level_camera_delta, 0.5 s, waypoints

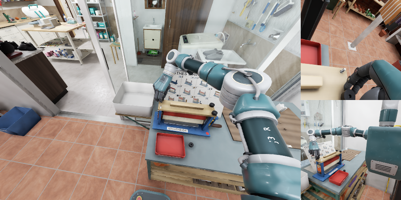R 68 432 431, 0 100 0, -66 0 -75, 26, tips 14 26 124, 24 66 125, 6 68 125, -10 43 56, -22 42 51. Base. Camera 633, 0 72 69, 100 0 0

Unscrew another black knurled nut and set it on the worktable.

R500497499499627500502t500499500i499502500m500500500r500500503l500500503 B500500500
